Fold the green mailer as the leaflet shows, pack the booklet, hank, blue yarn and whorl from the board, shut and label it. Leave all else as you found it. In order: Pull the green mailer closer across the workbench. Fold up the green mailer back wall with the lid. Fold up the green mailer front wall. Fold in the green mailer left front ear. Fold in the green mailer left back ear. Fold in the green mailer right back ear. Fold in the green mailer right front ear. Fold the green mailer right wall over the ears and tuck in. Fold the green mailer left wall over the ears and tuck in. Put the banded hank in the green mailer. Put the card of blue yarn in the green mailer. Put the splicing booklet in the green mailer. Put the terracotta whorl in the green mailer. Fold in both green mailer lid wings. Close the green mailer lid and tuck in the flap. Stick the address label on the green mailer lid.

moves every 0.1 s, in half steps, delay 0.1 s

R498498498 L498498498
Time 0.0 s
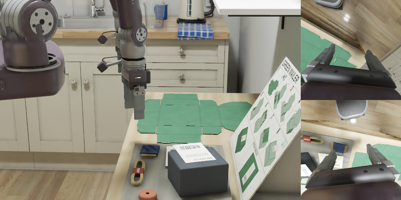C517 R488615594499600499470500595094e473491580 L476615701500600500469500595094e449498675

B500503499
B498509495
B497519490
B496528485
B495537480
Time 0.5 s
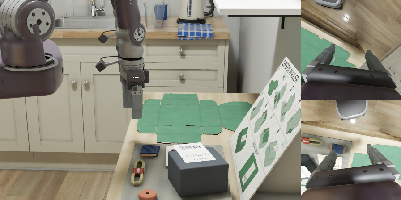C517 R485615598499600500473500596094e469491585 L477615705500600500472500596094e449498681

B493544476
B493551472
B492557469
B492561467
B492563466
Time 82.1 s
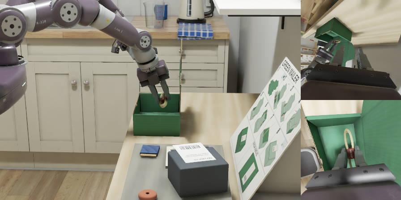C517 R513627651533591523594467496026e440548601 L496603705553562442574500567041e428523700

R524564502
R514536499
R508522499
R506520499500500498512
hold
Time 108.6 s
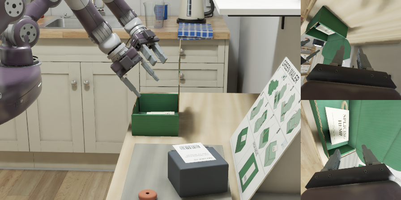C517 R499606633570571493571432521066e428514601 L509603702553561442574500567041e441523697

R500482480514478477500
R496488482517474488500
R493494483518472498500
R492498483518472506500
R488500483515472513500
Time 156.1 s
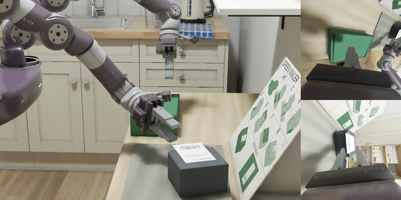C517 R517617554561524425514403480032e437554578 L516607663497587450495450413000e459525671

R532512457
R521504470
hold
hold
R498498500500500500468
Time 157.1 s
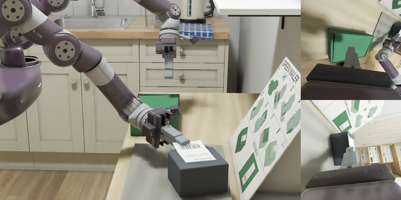C517 R523620547562516423508401486000e442562575 L515607662497587450495450413000e459525671

R492482519
R490468525
R490460523
R492460519500500500500
R494460520
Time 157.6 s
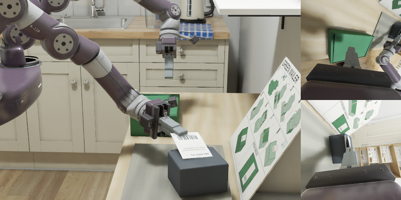C517 R521615552563517424509401486000e440557577 L515607663497587450495450413000e459525671

R494458520
R492460519
R493476509
R496492502
hold
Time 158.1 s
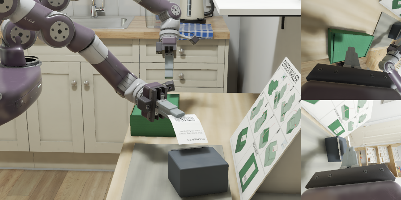C517 R520605558563517424509401486000e437551579 L515607663497587450495450413000e459525671

hold
R489492529500486500500
R480486562502472500500
R475484572502468500500e467464513 Le502504500
R475486572500468502500e474460516 Le502506500
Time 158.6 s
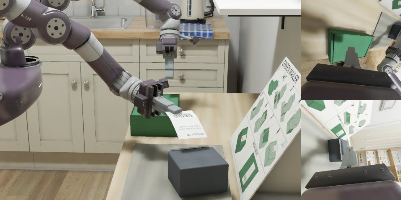C517 R517604567572517433511401487000e431545581 L515607662497587450495450414000e459525671

R477488572500466502500e475464514 Le500506500
R477490572502466502500e477466512 Le500506500
R477492572502468502500e477472510 Le500506500
R477492572500468500500
R477494574500466500500
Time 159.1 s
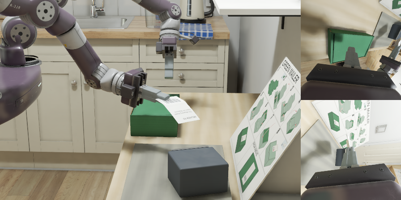C517 R511601585588519456516402491000e425538584 L515607662497587450495450414000e459526671

R477496574500466502500
R477500572502466502500
R475502572502466502500
R475504574500466502500
R477506574500466502500
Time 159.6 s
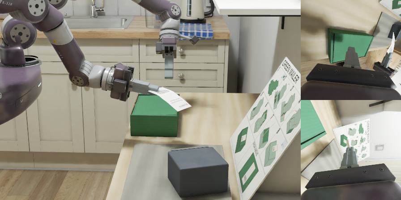C517 R505601605597520485519402496000e419535585 L515607662497587450495450413000e458526671

R477508574500466502500
R475510574500466502500
R475510574500466502500
R475512574500464502500
R475514574500464502500
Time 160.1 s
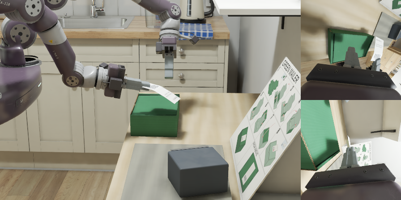C517 R498604628596521518521402504000e415537587 L515607662497587450495450413000e458526671

R476512568500468502500
R484506541500480500500
R493502511
hold
hold
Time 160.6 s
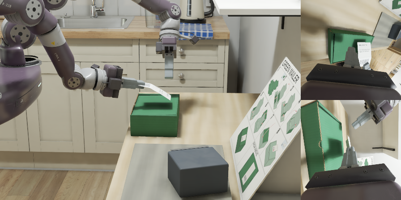C517 R494606640591522535520402508000e415538588 L515607663497587450495450413000e458526671

R505518494 L495514471
R507540489500502500500e517528514 L493532445500502500500
R501542490 L494536435
R490534497 L494534437500502500500
R486528501 L492534437
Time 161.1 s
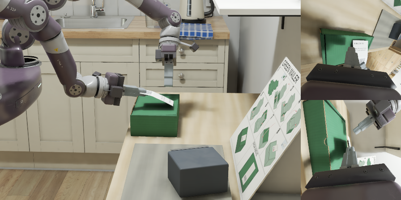C517 R495614638591522534521403508000e418544590 L515614651496587450494450413000e460528664

R488526499 L491534443
R492516497 L495526465
L497520488
L498518498
L498518500
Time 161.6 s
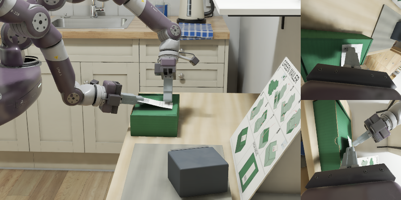C517 R493619638591522535521402508000e418547592 L514623642496587450494450414000e462531661

hold
hold
R498496498500500500512
R498494498
hold
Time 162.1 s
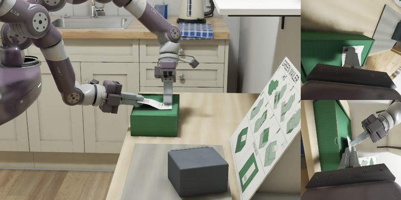C517 R493619638591522535521403508012e418547591 L514624642497586450494450414000e462531661

R496496498e503494506 Le502506500
R482496494e499486508 Le500508500
R469494489e493482507 Le500508500
R465492487
R466490481
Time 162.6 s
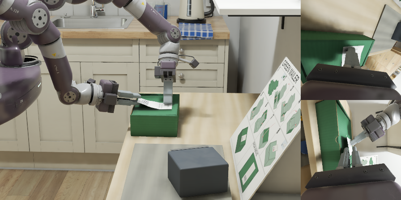C517 R489618637591522535521403508012e417544593 L514624642497586450494450414000e462532661

R472486451 L496492498
R481482418500500502500 L492482497
R485478404500500504500 L465484493
R483480400 L439494488
R483480400500502502500 L453508490
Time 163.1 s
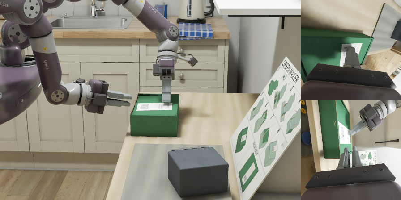C517 R483614621590524535523403509012e414536584 L511622641496587450494450414000e459528660

R486480410500502502540 L482518496
R493488445500502500540 L498516500
R498498480500502500540
R500500496498502500515
hold
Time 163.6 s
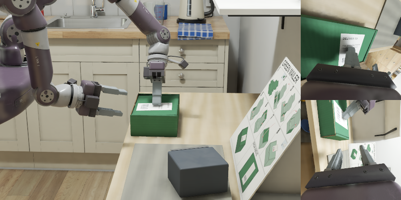C517 R480611603590526534524403509060e414529574 L505624640496586450494450414000e457527660

R500500500500500500500
L500504500
L500492500
L494482501
L464484503
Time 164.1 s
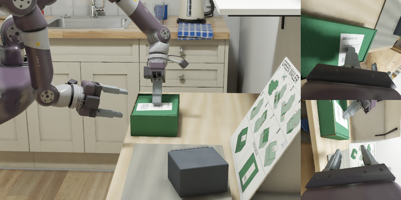C517 R481611603590526534524403509060e414529574 L505622640496587450494450414000e456525660

L433494504
L449508503
L482520500500502500500
L498518500
hold
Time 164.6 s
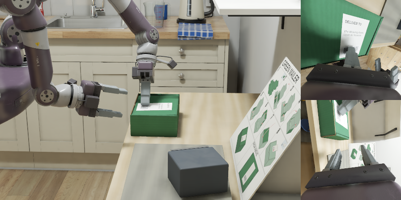C517 R480611603590526534524403509060e414529574 L496624641496586450493450414000e453522660

hold
hold
R500498500
hold
R502498500
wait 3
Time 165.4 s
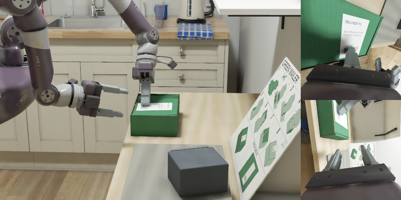C517 R481610603590526534524403509060e415529574 L496624641497586450493449414000e453523661

R500498500 L500486500
L502466504502500500540
L509454529
L519452558
L525452573
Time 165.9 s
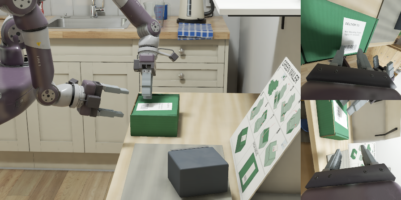C517 R481610603590526534524403509060e415529574 L497617645497587450493450414040e451519662

L527454575
L525456573
L522458566
L512472539
L503490512
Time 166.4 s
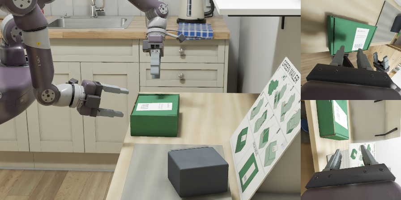C517 R481610604590526534524403509060e414529574 L504605665496587450493450414040e451519672

hold
hold
hold
L498498498
hold
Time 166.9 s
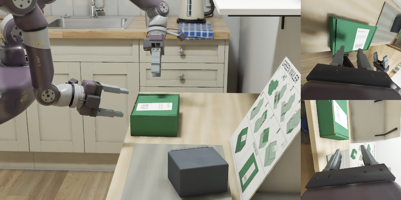C517 R481610604590526534524403509060e414529574 L505605666496587450493450414040e451520672

hold
hold
hold
hold
